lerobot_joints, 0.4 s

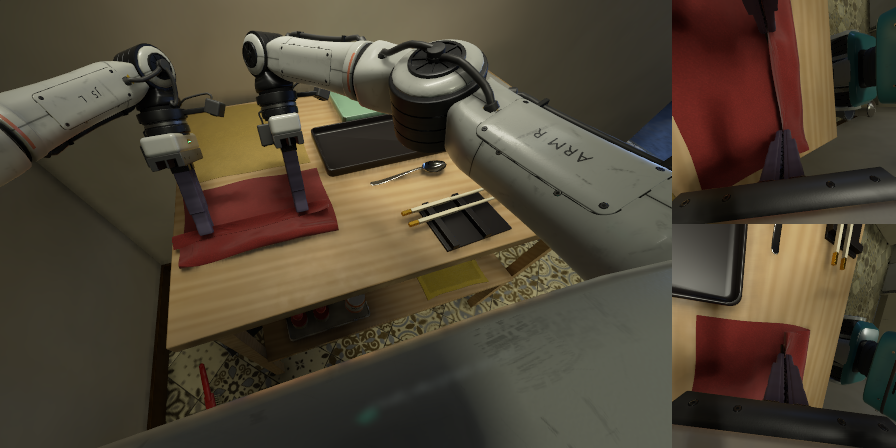R joints 90 -5 -108 28 124 -109 -56, 479 -53 25, -54 0 -84, -84 0 54, 2. L joints 88 10 -98 42 -66 111 -55, 478 131 25, -55 0 -83, -83 -1 55, 2. Torso joints 314. Base. Head -17 54. Camera 139 -22 423, 56 -17 -81, -30 -96 0
{"right_j1.pos": 89.9, "right_j2.pos": -5.0, "right_j3.pos": -108.3, "right_j4.pos": 28.4, "right_j5.pos": 124.0, "right_j6.pos": -109.1, "right_j7.pos": -56.4, "right_grip.pos": 2, "left_j1.pos": 88.1, "left_j2.pos": 9.6, "left_j3.pos": -98.1, "left_j4.pos": 42.1, "left_j5.pos": -66.5, "left_j6.pos": 111.2, "left_j7.pos": -54.9, "left_grip.pos": 2, "t1.pos": 314.4, "forward.pos": 0.0, "left.pos": 0.0, "turn_left.pos": 0.0, "pan.pos": -17.2, "tilt.pos": 54.3}

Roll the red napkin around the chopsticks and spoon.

{"right_j1.pos": 89.5, "right_j2.pos": -6.1, "right_j3.pos": -108.3, "right_j4.pos": 25.4, "right_j5.pos": 124.0, "right_j6.pos": -110.3, "right_j7.pos": -57.4, "right_grip.pos": 14, "left_j1.pos": 88.3, "left_j2.pos": 9.3, "left_j3.pos": -98.1, "left_j4.pos": 41.6, "left_j5.pos": -66.5, "left_j6.pos": 111.4, "left_j7.pos": -55.1, "left_grip.pos": 14, "t1.pos": 314.4, "forward.pos": -0.1, "left.pos": 0.0, "turn_left.pos": 0.0, "pan.pos": -17.2, "tilt.pos": 54.3}
